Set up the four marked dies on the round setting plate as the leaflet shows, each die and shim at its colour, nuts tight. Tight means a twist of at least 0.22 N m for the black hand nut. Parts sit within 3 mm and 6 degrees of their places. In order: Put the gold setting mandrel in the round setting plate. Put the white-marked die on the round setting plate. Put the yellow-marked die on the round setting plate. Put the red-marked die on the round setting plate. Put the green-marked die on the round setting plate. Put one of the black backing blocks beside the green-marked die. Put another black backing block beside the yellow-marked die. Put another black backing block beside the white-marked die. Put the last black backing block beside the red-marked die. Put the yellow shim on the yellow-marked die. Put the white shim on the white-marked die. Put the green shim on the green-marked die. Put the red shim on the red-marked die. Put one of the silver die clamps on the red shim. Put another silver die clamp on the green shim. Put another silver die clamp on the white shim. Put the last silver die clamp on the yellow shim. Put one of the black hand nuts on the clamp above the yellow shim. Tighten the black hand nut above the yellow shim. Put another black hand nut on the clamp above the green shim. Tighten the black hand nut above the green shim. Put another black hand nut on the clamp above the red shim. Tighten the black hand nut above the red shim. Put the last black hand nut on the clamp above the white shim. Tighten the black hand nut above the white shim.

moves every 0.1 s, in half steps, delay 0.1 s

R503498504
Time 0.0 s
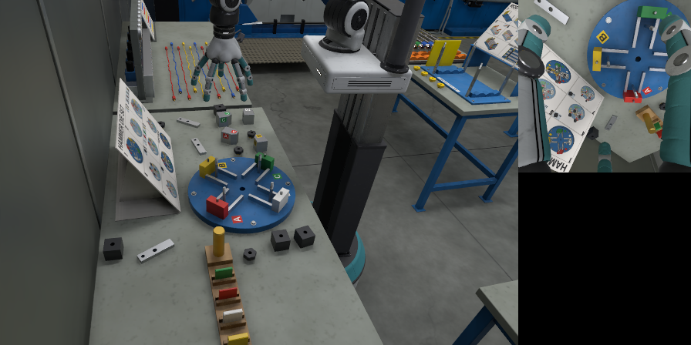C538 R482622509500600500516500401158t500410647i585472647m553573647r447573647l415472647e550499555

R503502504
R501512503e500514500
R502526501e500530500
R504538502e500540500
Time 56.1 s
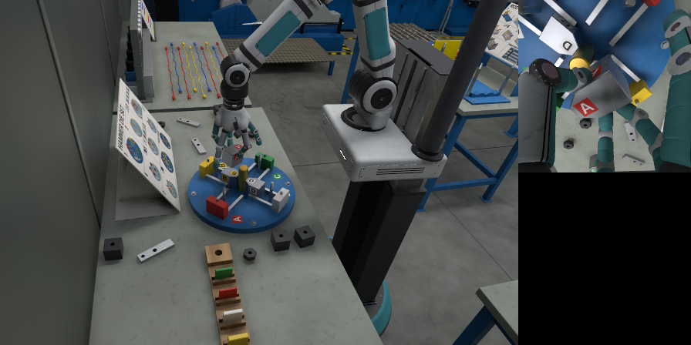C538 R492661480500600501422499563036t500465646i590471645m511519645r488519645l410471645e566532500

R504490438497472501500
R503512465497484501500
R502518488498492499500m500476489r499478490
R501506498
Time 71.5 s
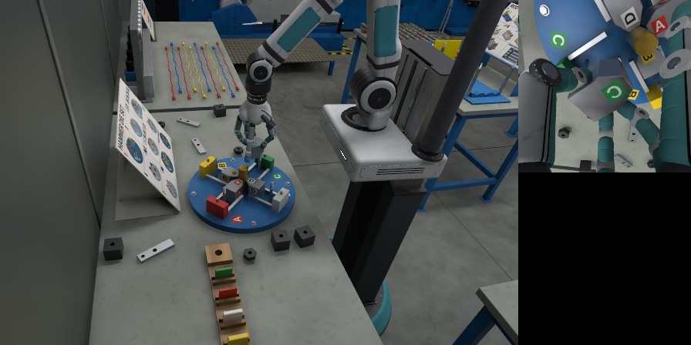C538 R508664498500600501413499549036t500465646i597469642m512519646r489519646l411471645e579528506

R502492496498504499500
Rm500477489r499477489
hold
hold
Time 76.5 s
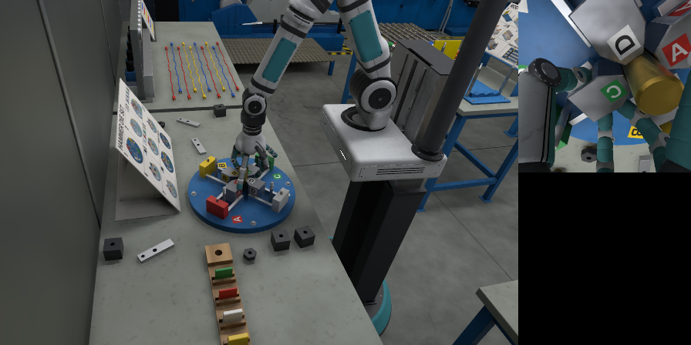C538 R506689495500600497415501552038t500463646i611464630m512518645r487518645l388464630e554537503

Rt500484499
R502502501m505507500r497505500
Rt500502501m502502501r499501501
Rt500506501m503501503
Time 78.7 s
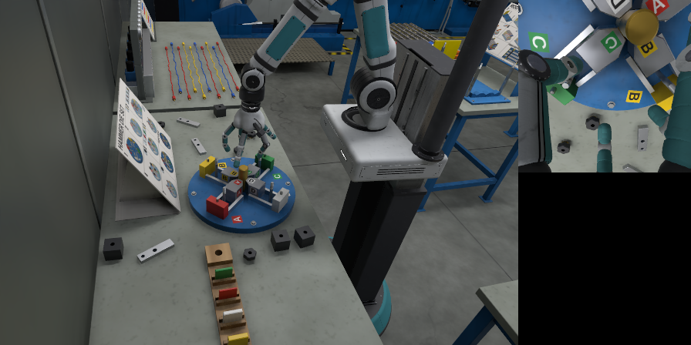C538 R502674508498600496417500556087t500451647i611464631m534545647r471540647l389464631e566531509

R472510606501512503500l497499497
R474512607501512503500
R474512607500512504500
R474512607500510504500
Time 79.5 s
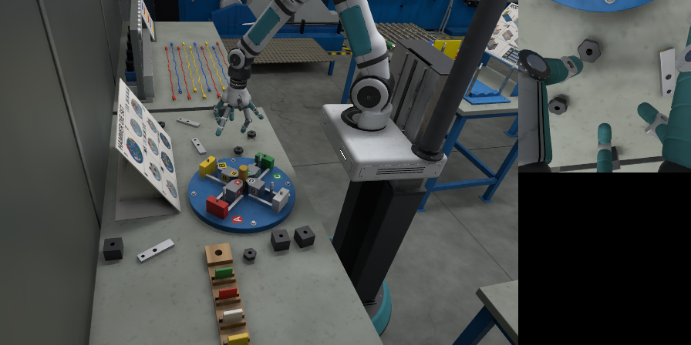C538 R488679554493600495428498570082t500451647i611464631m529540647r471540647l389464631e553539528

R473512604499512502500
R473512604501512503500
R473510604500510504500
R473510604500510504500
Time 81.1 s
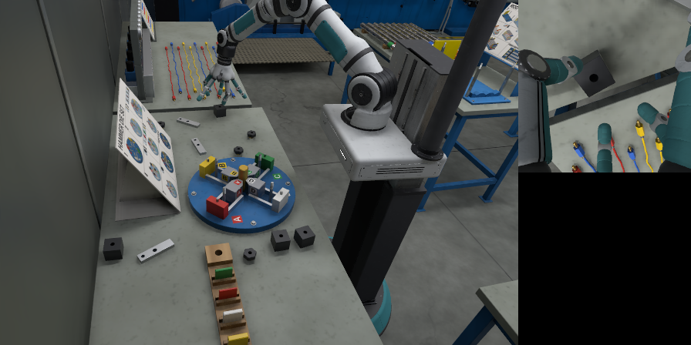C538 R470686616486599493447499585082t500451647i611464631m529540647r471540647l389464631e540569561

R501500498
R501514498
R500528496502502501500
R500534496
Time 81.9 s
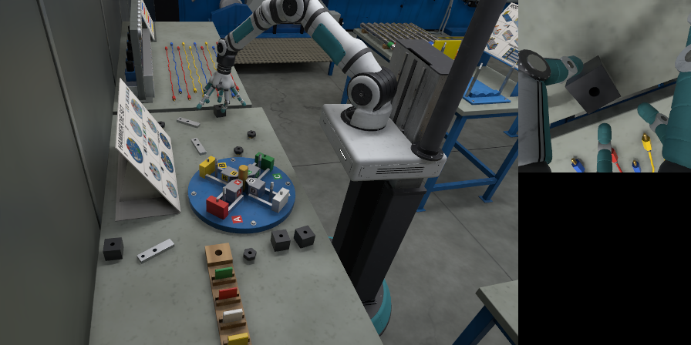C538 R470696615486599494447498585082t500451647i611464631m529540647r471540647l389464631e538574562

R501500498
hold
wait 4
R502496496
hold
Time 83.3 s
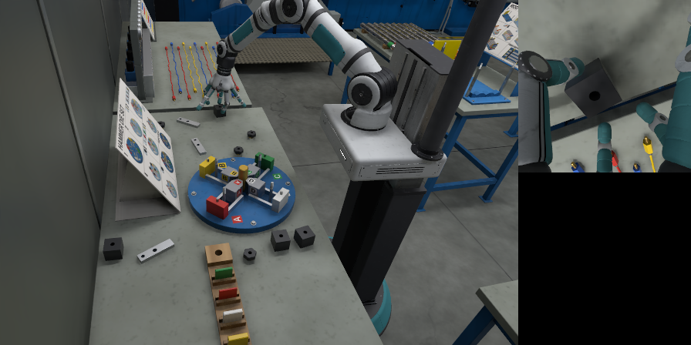C538 R469697615486599494447498585075t500455647i611464631m527537647r473537647l387463629e538574562

Rt500505500m497496500r503496500
Rt500501500m497496500r503496500
Rm497496500r503496500
Rt500499500m497496500r503496500
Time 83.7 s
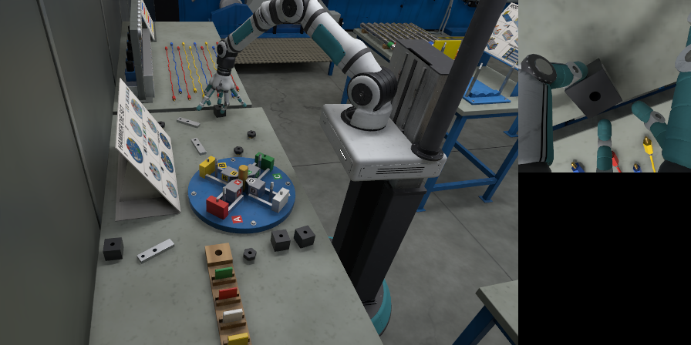C538 R470697615486599494447498585066t500457647i611464631m524532647r477532647l387463629e538574562

Rm497496500r503496500
Rm497496500r503496500
Rm497496500r503496500
Rm497496500r503496500
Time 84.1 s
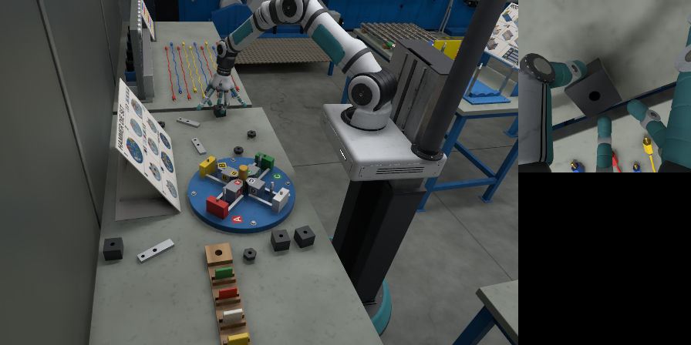C538 R469697615486599494447498585059t500457647i611464631m520528647r480528647l387463629e538574562

Rm497496500r503496500
Rm497496500r503496500
Rm497496500r503496500
Rm497496500r503496500
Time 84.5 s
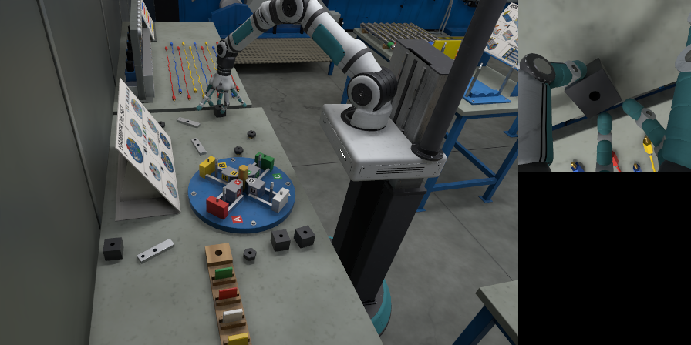C538 R469697615486599494447498585051t500457647i611464631m517523647r483523647l387463629e538574562

Rm497496500r503496500
Rm496495500r503495500
Rm496495500r503495500
Rm496495500r503495500
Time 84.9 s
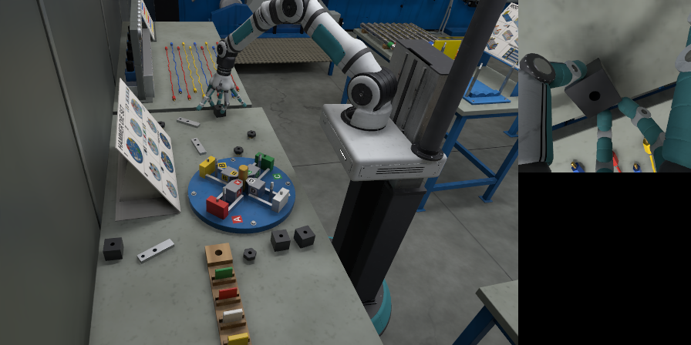C538 R469697615486599494447498585043t500457647i611464631m513518647r487518647l387463629e538574562

Rm496495500r504495500
Rm500499499r504495499
Rr504495500
Rt500507498m496493496r503496497l501500500
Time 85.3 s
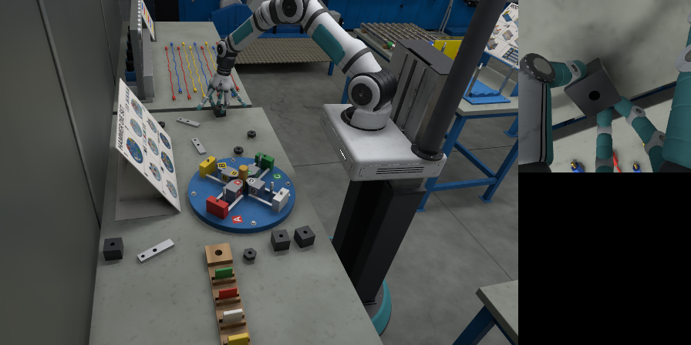C538 R469697615486599494447497585037t500456647i611464631m511516648r490513647l387463629e538574562

Rt500518494i499500501m490485492r508489492l503501503
Rt500528489i496501503m485479486r513481485l505502505
Rt500530486i494502505m487478484r513479483l506502505
Rt500530487i494502505m490479486l507502506
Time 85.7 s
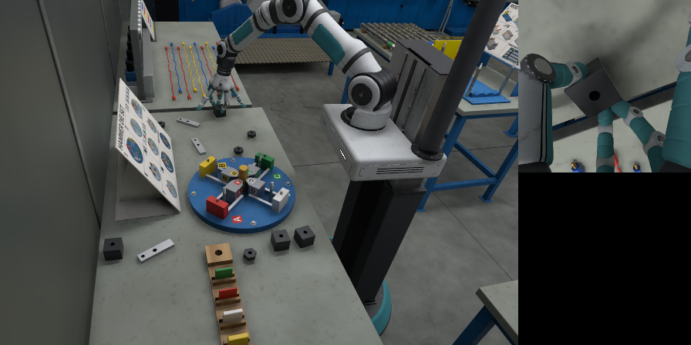C538 R469697615486599494447498585031t500459646i608465633m506514646r493512646l391465633e538574562

R503486495i494502505r512479484l506502505
R507468488i494502505m491478486r511479484l506502504
R514456466500494500500r511478484l503501503
R526456435500488500500l503501502
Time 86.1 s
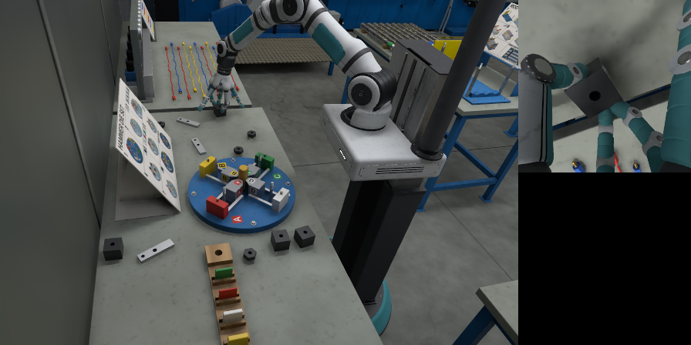C538 R470693613486599494447497585031t500459646i601467639m506513646r493512646l400467639e540569560

R534462412500486500500m492478486r510478484l504502503
R539466403500486500500
R538468400498484499500
R537468402499484497500l500499500
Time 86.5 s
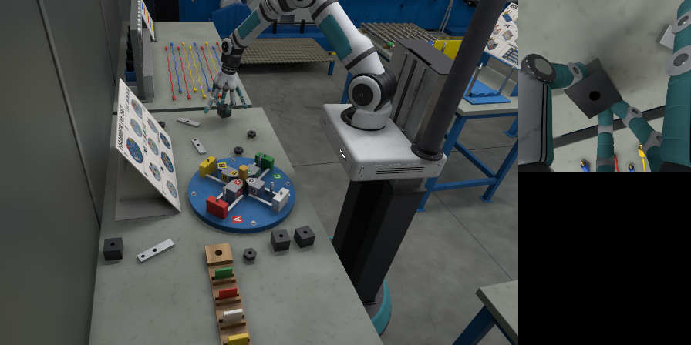C538 R478687594486599493438497579031t500459646i600468640m506513646r493512646l403469642e545554549

R539468403499484497500
R539468403498484499500t500530487m493477486r509477484l498499499
R537468402498484499500l498500498
R537470402498484499500
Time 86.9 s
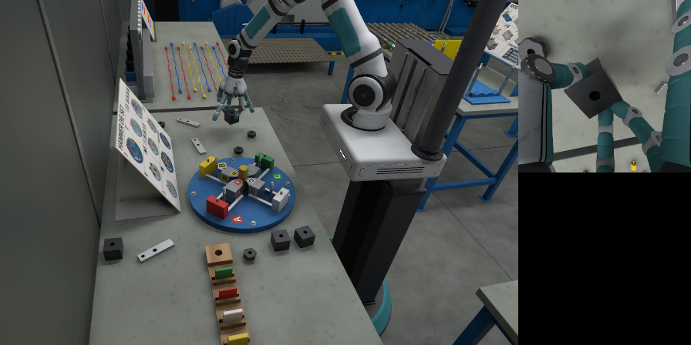C538 R486681573487599492429497571030t500459646i600468640m506513646r493512646l402468641e552543537

R537470402498484499500
R539468403498484499500
R539468403498484499500m494477487r508476484
R539470403498486499500
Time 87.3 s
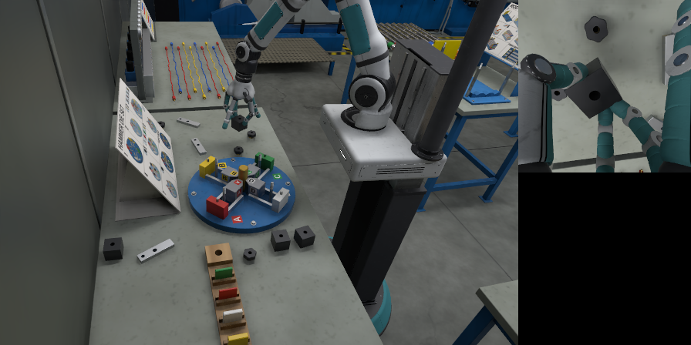C538 R494675552489599490421497561030t500459646i600468640m506513646r493512646l405469643e561535525

R537470402498486499500
R537468402498484499500
R538468405496484498500m495477486
R538470405496484498500
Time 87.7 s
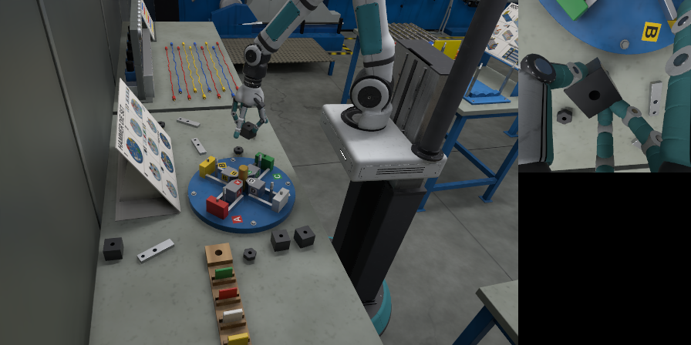C538 R502669530490599489415497552030t500459646i600468640m506513646r493512646l405469643e573530515

R537472406498484499500m496477487r507476484
R535474410497484501500
R527488428497488501500
R516512458498494499500
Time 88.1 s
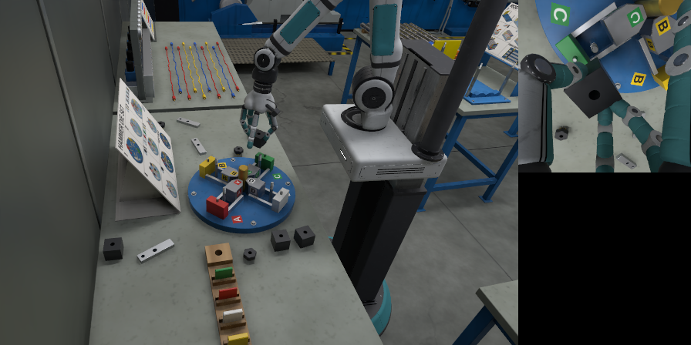C538 R510664510491599488409497542030t500458646i600468640m507512646r493511646l405469643e584527510

R506520485
R501510498t500531486m497478487r506476484
hold
R502494501498498499500
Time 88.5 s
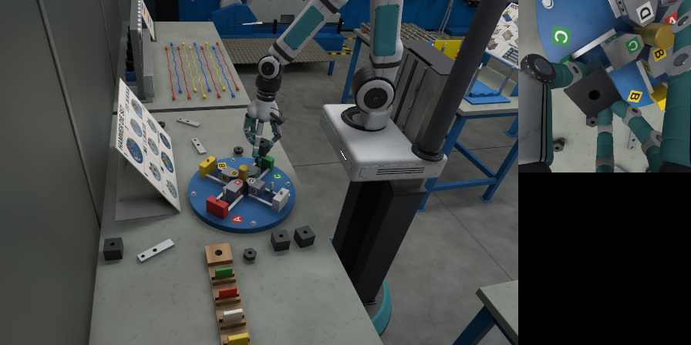C538 R512668507492599487409498541030t500458646i600468640m507512646r493511646l405469643e582528509

hold
R501496503m498478488r505476485
R501496503
hold
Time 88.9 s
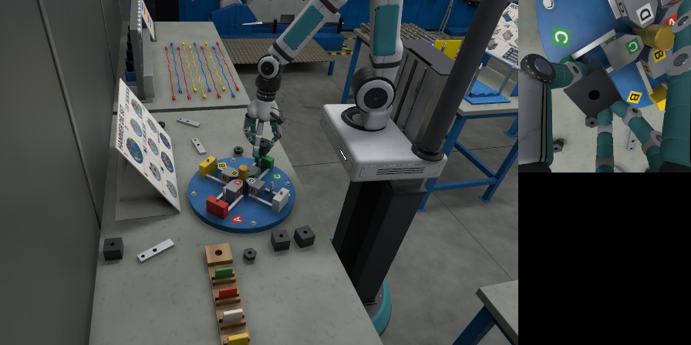C538 R512668507492599487408498540030t500458646i600468640m507512646r492511646l405469643e582528510

hold
R500496504m499478489r504476485
hold
hold
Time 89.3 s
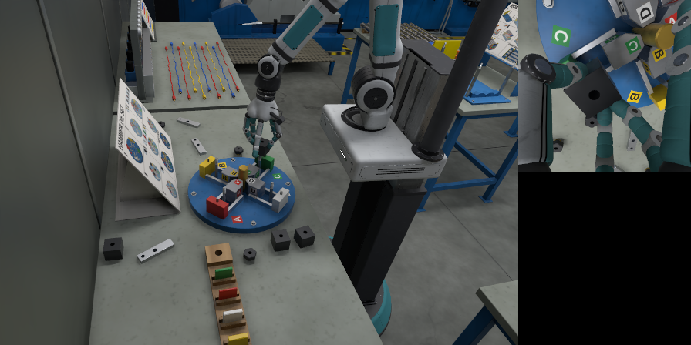C538 R512668507492599487408498540030t500458646i600468640m507512646r492511646l405469643e581528510

R502496501
Rm500478489
Ri505498496r503476485l494498496
hold
Ri505498495l494498496
Ri505498495l494498496
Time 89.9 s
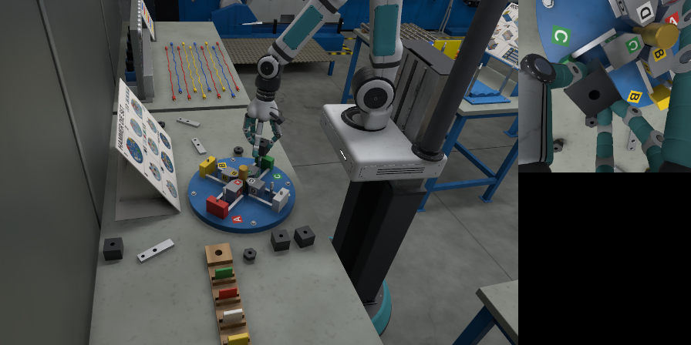C538 R512668507492599487408498540030t500458646i604466637m507512646r492511646l402468641e581528510

Ri505499495l494498496
Ri507498494l494498496
Rl495498496
Rl495498495
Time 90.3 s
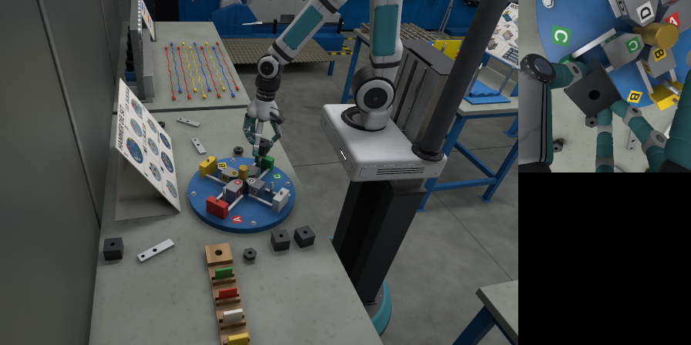C538 R512668507492599487408498540030t500458646i611464631m507512646r492511646l396466637e581528510

hold
hold
R501498503498502499500
R499502502498506499500
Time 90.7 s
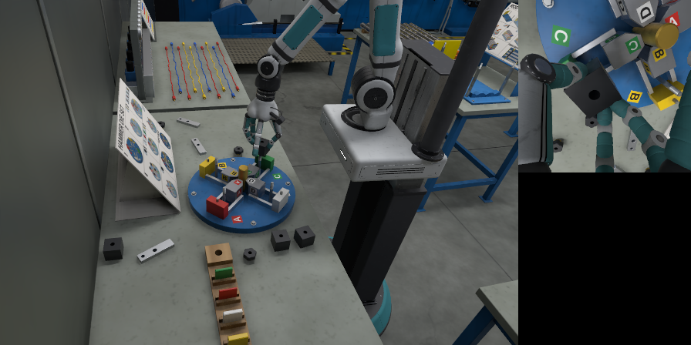C538 R512668507492599486409498540030t500458646i611464630m507512646r492511646l393465633e581528510

R499506502496506500500
R499508502496506500500
R501506503
R501506503
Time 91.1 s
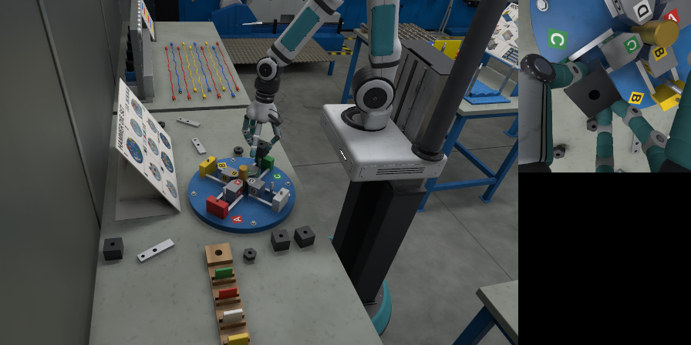C538 R511671507492598485410499544030t500458646i612464630m507512646r492511646l392465633e578528510

R504508502
R504508502
R502506501
R501506503
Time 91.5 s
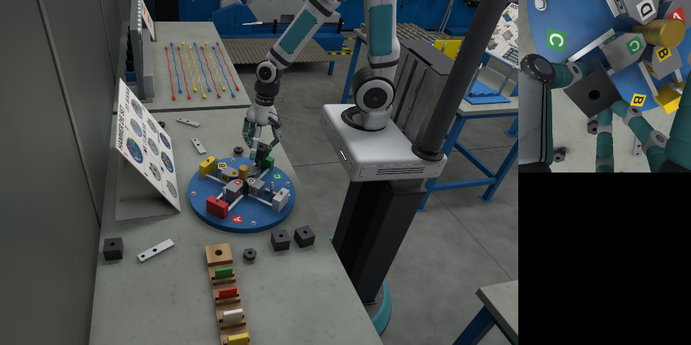C538 R511673507492598485410499544030t500458646i612464630m507512646r492511646l392465633e576529510

R501506503
R502506501
R502506501
R502508501
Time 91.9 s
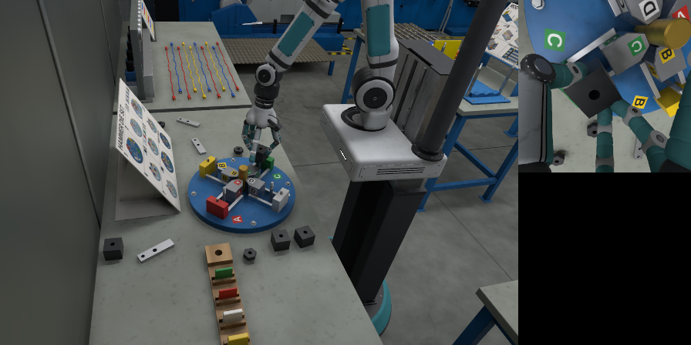C538 R511675507492598485410499544030t500458646i612464630m507512646r492511646l392465633e573529511

R502508501
R502506501
R502506501
R502506501
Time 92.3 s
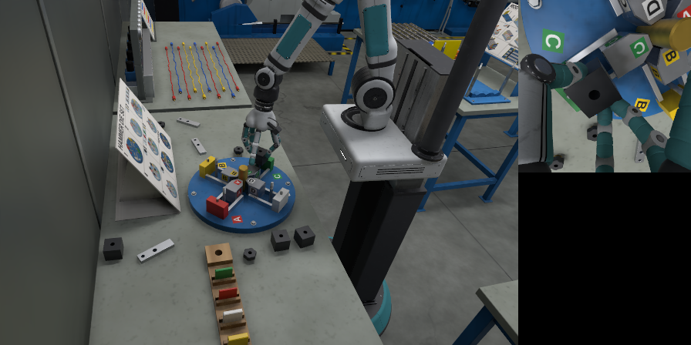C538 R511678507492598485410499544030t500458646i612464630m507512646r492511646l392465633e570530511

R502506501
R504506502
R505506503501500503500
R505506503
